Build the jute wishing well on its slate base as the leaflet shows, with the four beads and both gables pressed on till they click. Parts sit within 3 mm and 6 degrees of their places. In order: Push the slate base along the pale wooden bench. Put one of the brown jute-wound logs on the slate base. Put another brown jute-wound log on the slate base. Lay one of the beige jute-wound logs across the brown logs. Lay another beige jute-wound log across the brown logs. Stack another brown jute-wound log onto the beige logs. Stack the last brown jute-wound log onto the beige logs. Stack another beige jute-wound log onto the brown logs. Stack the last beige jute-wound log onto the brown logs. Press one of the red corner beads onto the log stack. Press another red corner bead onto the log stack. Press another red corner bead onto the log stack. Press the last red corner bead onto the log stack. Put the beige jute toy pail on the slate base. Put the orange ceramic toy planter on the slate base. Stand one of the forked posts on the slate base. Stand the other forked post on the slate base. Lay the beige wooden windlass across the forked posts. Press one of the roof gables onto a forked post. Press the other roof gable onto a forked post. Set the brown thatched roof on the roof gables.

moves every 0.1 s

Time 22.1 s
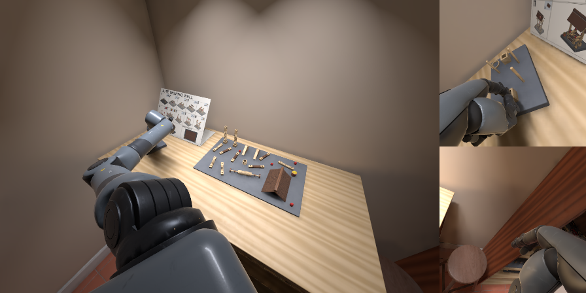C539 R636566229499600500587501550096t517487622i529606623m506607625r482607621e589563141 L408638419514599492585484449000t535423594i530390620m506460564r487463559e418584318 E560539

Li500501501
Li500501501
hold
L505500498
L512500496
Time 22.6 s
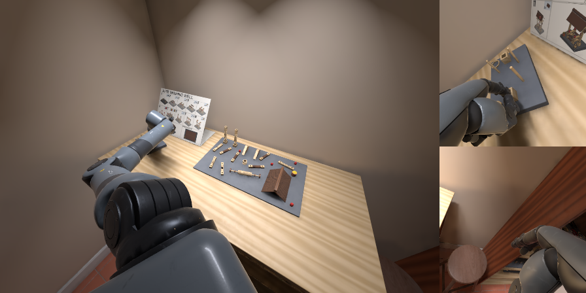C539 R636566229499600500587501550096t517487622i529606623m506607625r482607621e590563141 L409638418514599492585484450000t535423594i530386619m506460564r487463559e418584318 E560539

L519500494
L526500492i499506503
L532499490i499510505e498503495
L536499489i499513506e498502496
R503501498 L537499489
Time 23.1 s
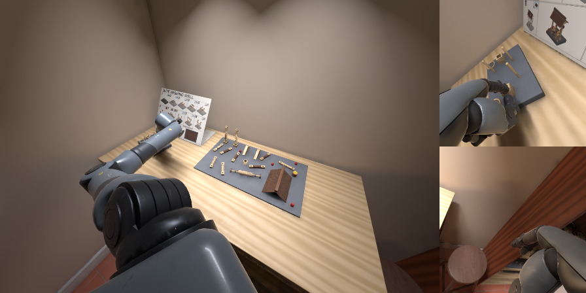C539 R636566229499600500587501550096t517487622i529606623m506607625r482607621e590563141 L421638414513599492585485450000t535423594i531377614m506460564r487463559e417586315 E560539

R502501498 L537499489i498516508
L537499490i498519508
L537500489i498521509
R502501500 L536500489i498522509
L535500489i498523509
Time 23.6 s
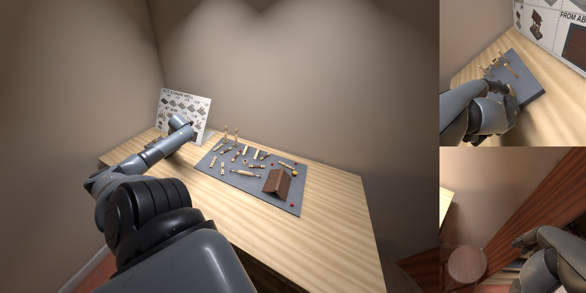C539 R636566229499600500587500550096t517487622i529606623m506607625r482607621e590563141 L437638409513599493586485451000t535423594i531379616m506460564r487463559e418589314 E560539

L534500490i497525509
L531501490i497526509
L525501492i497526508e503502502
L520501494e502500502
Li497526507
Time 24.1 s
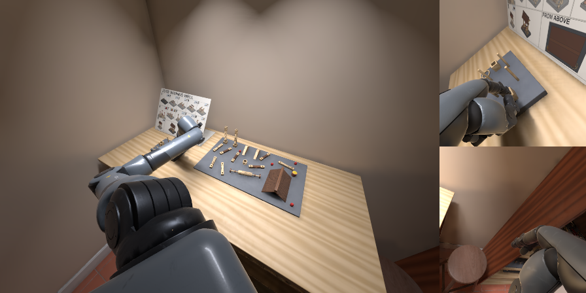C539 R636566229499600500587501550096t517487622i529606623m506607625r482607621e590563141 L448638405513599493586485451000t535423594i530388620m506460564r487463559e420590315 E560539

L506501499i497525506
Li498524505
hold
R501501501 L504501498
Li498517503
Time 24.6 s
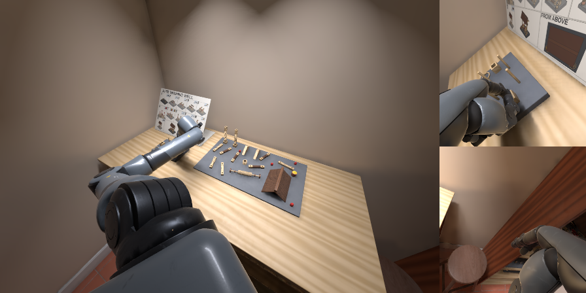C539 R636566229499600500587501550096t517487622i529606623m506607625r482607621e590563141 L448638405513599493585485450000t535423594i529396622m506460564r487463559e420590315 E560539

Li498515503
Li499513503
Li499512503
L503495499i499512503
L503488499i499511503
L503480499i499512502
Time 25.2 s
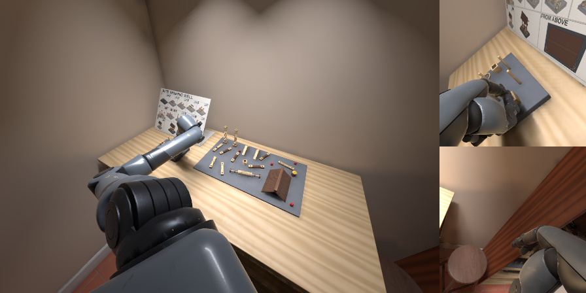C539 R636567229499600500587501550096t517487622i529606623m506607625r482607621e590563141 L448637404514599492585484450000t535423594i529397623m506460564r487463559e419590315 E560539

L505475499i499510502
L511476501500502501500i500498500
L521479505501505501500i501487497
L537488509502508502500i502485496e509492518
L550499511503511503500i501491497e515492523
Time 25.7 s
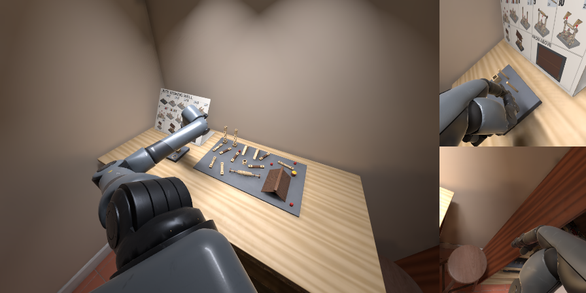C539 R636566229499600500587501550096t517487622i529606623m506607625r482607621e590563141 L458625406511599493581487444000t535423594i529396623m506460564r487463559e422587320 E560539

R501500500 L557504512503513504500i501494498
R501500500 L560505511503513503500
L561506511504513503500
L561506511504514503500
L556506510503513502500e530497522
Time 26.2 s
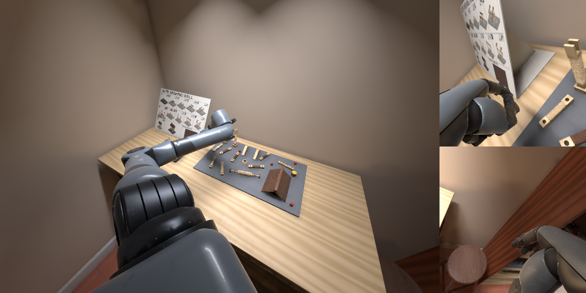C539 R636567229499600500587501550096t517487622i529606623m506607625r482607621e590563141 L490628412503600497566496425000t535423594i530390621m506460564r487463559e436585334 E560539

R500500499 L549506508502511502500e528498518
L535509506502508501500
L519513503
L506512501
L501505500500501499500
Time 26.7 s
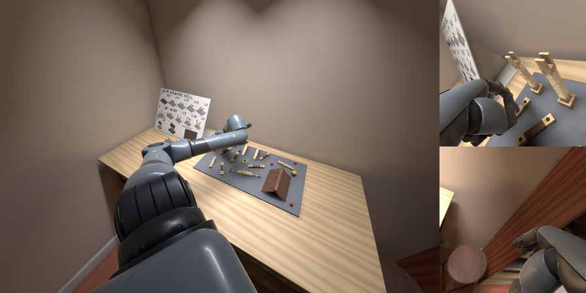C539 R636566229499600500587501550096t517487622i529606623m506607625r482607621e589563141 L505633415500600499557499418000t535423594i530390621m506460564r487463559e446586339 E560539

hold
R500500499 L501500499
hold
L500500500t500504505m500500502
Lt498521519i500501501m500502516r500499501
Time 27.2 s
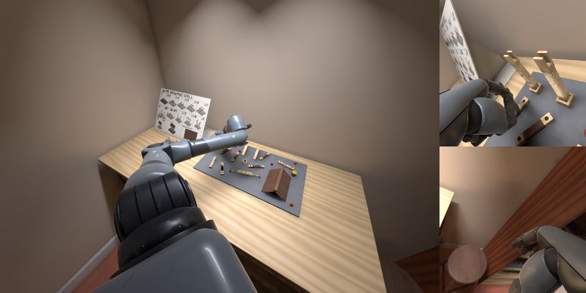C539 R636566229499600500587501550096t517487622i529606623m506607625r482607621e589563141 L506633415501600499556499417000t535423594i530390621m506460564r487463559e446586339 E560539

Lt491555531i500503502m500480548r500499503
Lt488569526i499505503m500451557r500499504
Lt485569510i500503502m500439542r500499505
Lt489543498m500455515r500498504
Lt493524495m500474500r500498504
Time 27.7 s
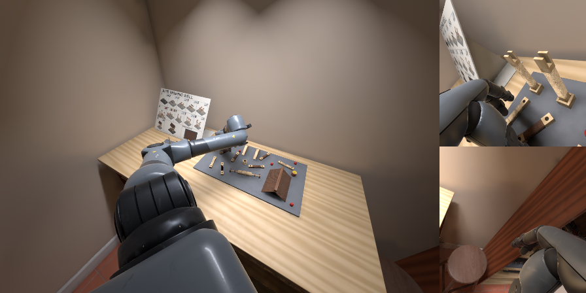C539 R636566229499600500587501550096t517487622i529606623m506607625r482607621e589563141 L505633415501600499556499417079t522498626i529393623m506411626r487461564e446586339 E560539

Lm500487498r500499502
Lm500492499
hold
hold
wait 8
L500502500t500492502i500502501m500502500
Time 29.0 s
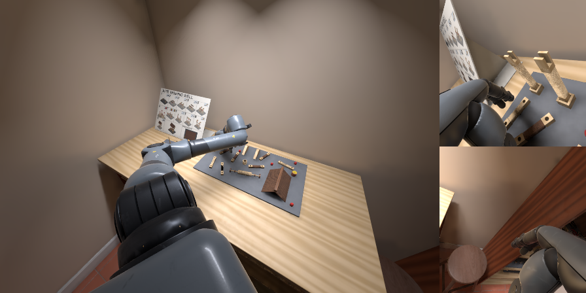C539 R636566229499600500587501550096t517487622i529606623m506607625r482607621e589563141 L505633415501600499556499417096t517513622i529394623m506393624r487460567e446586339 E560539

L499505500t500486502i499507501m500508500
L499506501t500483501i499511501m500512500
L499505501t500487500i499512500m500512500
L499504500t499489500i499512500m500512500
L499505500t499488500i499512500m500512500
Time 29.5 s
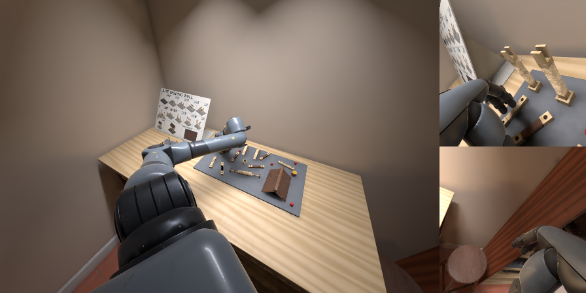C539 R636566229499600500587501550096t517487622i529606623m506607625r482607621e589563141 L505636415501600499556499417066t517492624i527410625m506409624r487460567e446587339 E560539

L499506500t500485500i499513500m500512500
L499507501501499500500t500486500i499512500m500512500
L499510501t500490500i499512500m500512500
L499513500t500497500i499511500m500512500
L499514500t500499500i500505500m500505500
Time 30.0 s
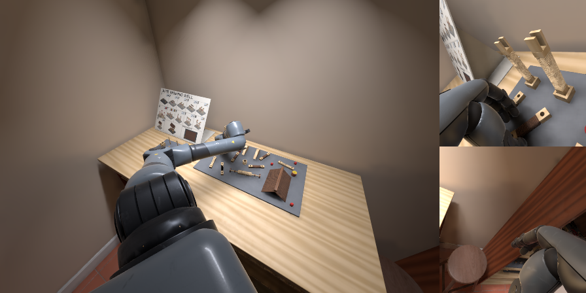C539 R636566229499600500587501550096t517487622i529606623m506607625r482607621e589563141 L505641415501600500557500418032t517477624i526429625m506428625r487460567e446589338 E560539

L499513500t500498500i500504500m500505500
L500507500i500501500m500501500
Lt501490498i500505499m500505499r500500498
Lt500498500i500501500m500501500r500499500
Lt500501500m500501500r500500501
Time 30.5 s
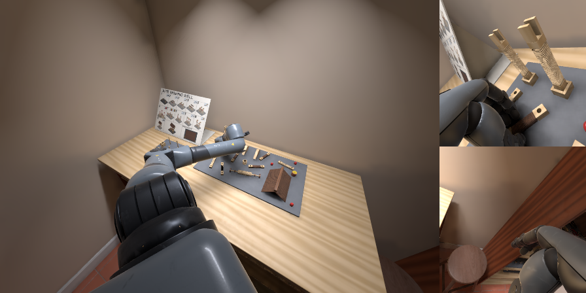C539 R636566229499600500587501550096t517487622i529606623m506607625r482607621e589563141 L505644416501600500557500418022t517471623i525433624m506432624r487460566e447590337 E560539

Lt500501501i500501501m500502501r500500501
Lt500497500i500504500m500504500
Li500505500m500505500
Lt500495500i499506500m500505500
Lt500496500i500505500m500505500
Lt500496500i499506500m500505500
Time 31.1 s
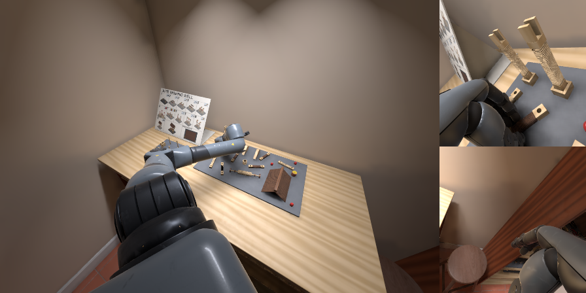C539 R636566229499600500587501550096t517487622i529606623m506607625r482607621e589563141 L505644415501600500557500418015t517469624i525438625m506437625r487460567e447590337 E560539

Lt500496500i499506500m500505500
Lt500499500i500501500m500501500
Lt501492497i500503498m500503498r500500499
Lt501485495i500506497m500505497r500500497
Lt502481493i499509496m500508496
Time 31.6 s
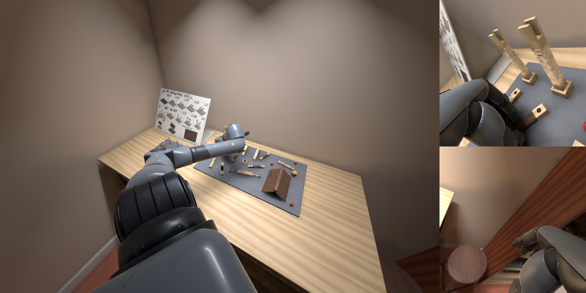C539 R636566229499600500587501550096t517487622i529606623m506607625r482607621e589563141 L505644415501600500557500418010t517467623i525440625m506440624r487460566e447590337 E560539

Lt502483494r500500497
Li499510496r500500497
Li499510497r500500497
Lr500500497
L500499500
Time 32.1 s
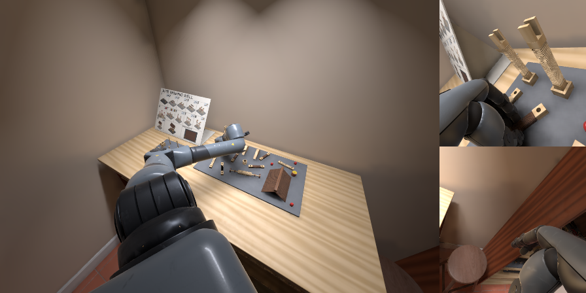C539 R636566229499600500587501550096t517487622i529606623m506607625r482607621e589563141 L505644415501600500557500418009t517466623i525441625m506441624r487460561e447590337 E560539

L500493500r500499497
L497485500500502500500e494491502
L485480503500506500500e481484499
L471478506500510500500r500499498
R499499500 L456481508500516500500
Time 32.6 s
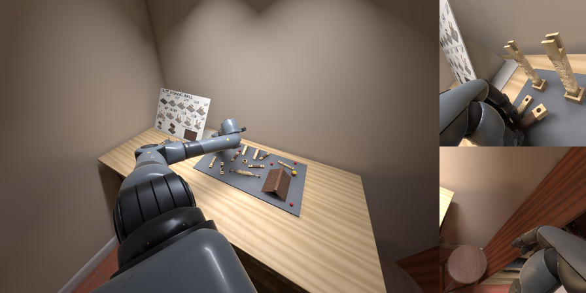C539 R636566229499600500587501550096t517487622i529606623m506607625r482607621e589563141 L498636417501600500550500413009t517466623i525441625m506441624r487458558e439584337 E560539

L445484510500521500500
L441486511500523500500
R500500500 L442486511500523500500
L443487510500523500500
L442487510500523500500
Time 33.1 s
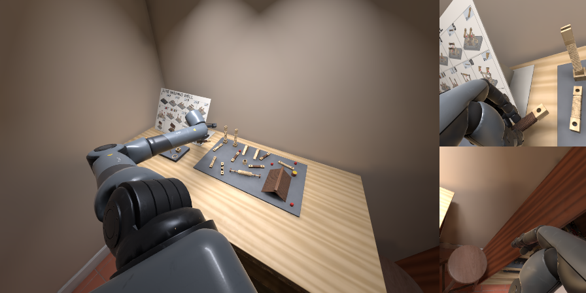C539 R636566229499600500587501550096t517487622i529606623m506607625r482607621e590563141 L468629423501600500510500400009t517466623i525441625m506441624r487458556e418575323 E560539

L441487511500523501500
L441487510500523501500
L442487510500523500500
L442488510500523500500
L448491509500521501500
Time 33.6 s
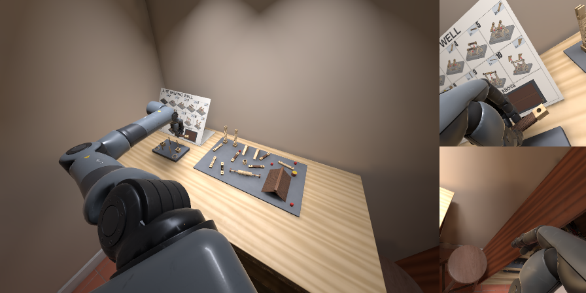C539 R636566229499600500587501550096t517487622i529606623m506607625r482607621e590563141 L436622429501600500467500406009t517466623i525441625m506441624r487458556e412570318 E560539

R500500500 L458496507500518501500
L475505504500511500500
L491513501500505500500
L498511500
hold
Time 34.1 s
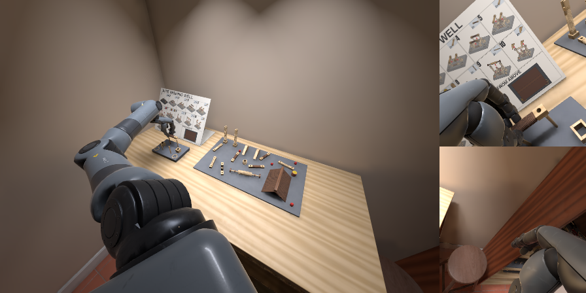C539 R636566229499600500587501550096t517487622i529606623m506607625r482607621e590563141 L424624431501600500451501413009t517466623i525441625m506441624r487458556e416571323 E560539

hold
hold
L500501499500501496500
L500503499500502492500
L500505499
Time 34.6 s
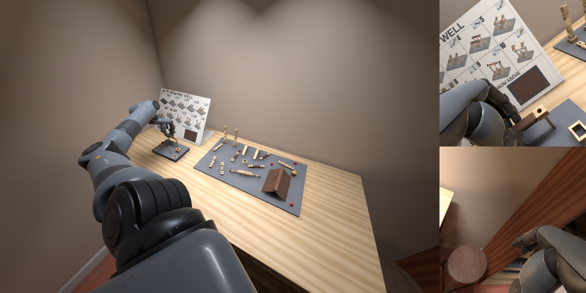C539 R636566229499600500587501550096t517487622i529606623m506607625r482607621e590563141 L424625431508600500449504414009t517466623i525441625m506441624r487458556e417573323 E560539

L499505499500500498500
L499506499
L501507500
L501512500
R500500500 L500520500
